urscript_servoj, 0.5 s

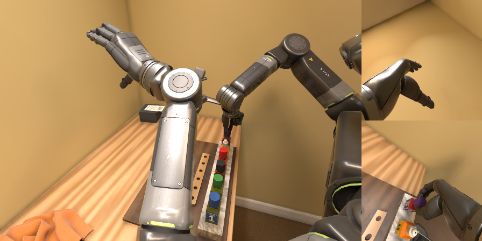R joints 139 13 -122 103 108 -97 153, 461 -114 139, -1 1 -100, 20 -98 -1, 26, tips 14 26 124, 24 66 125, 7 67 125, -10 43 56, -22 41 51. L joints 103 59 -55 113 20 -56 60, 604 275 487, 94 0 -34, -34 0 -94, 96, tips 15 12 123, 21 -106 124, 4 -106 125, -13 -107 122, -28 -104 102. Torso joints 173. Camera 199 528 574, 55 -68 -49, -78 -62 -2
servoj([2.4183, 0.2219, -2.1239, 1.8018, 1.8856, -1.6883, 2.6664]) # right
rq_move(187) # right
set_thumb([0.014, 0.026, 0.124]) # right
set_index([0.024, 0.066, 0.125]) # right
set_middle([0.007, 0.067, 0.125]) # right
set_ring([-0.010, 0.043, 0.056]) # right
set_little([-0.022, 0.041, 0.051]) # right
servoj([1.8056, 1.0235, -0.9583, 1.9713, 0.3424, -0.9824, 1.0559]) # left
rq_move(0) # left
set_thumb([0.015, 0.012, 0.123]) # left
set_index([0.021, -0.106, 0.124]) # left
set_middle([0.004, -0.106, 0.125]) # left
set_ring([-0.013, -0.107, 0.122]) # left
set_little([-0.028, -0.104, 0.102]) # left
set_torso([0.173])

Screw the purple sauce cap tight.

servoj([2.4751, 0.5359, -2.0862, 2.1823, 1.3852, -1.3073, 1.8942]) # right
rq_move(157) # right
set_thumb([0.015, 0.020, 0.124]) # right
set_index([0.024, 0.072, 0.125]) # right
set_middle([0.007, 0.073, 0.125]) # right
set_ring([-0.010, 0.041, 0.061]) # right
set_little([-0.022, 0.040, 0.056]) # right
servoj([1.8087, 1.0240, -0.9574, 1.9697, 0.3456, -0.9821, 1.0537]) # left
set_torso([0.172])
